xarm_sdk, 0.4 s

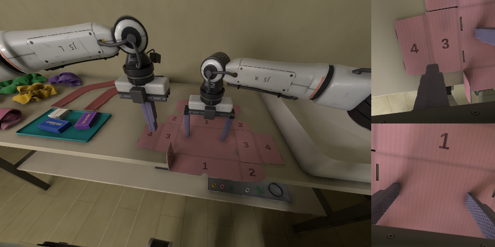R 491 -13 15, 1 0 -100, 1 -100 0, 126. L 442 167 86, -1 -1 -100, 0 -100 1, 0. Base. Head 9 43. Camera 150 12 389, 72 11 -68, 15 -99 0
right.set_servo_cartesian([491.3, -13.2, 14.8, 179.9, -0.5, 0.7])
right.set_gripper_position(834)
left.set_servo_cartesian([441.5, 167.4, 85.6, 179.7, 0.3, -0.1])
left.set_gripper_position(0)
base.move(0.0, 0.0, 0.0)
head.move(8.6, 43.1)

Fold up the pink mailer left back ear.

right.set_servo_cartesian([489.7, -13.1, 1.9, 178.9, -0.1, 0.6])
right.set_gripper_position(850)
left.set_servo_cartesian([537.8, 177.8, 56.0, 179.9, 0.0, -0.1])
left.set_gripper_position(2)
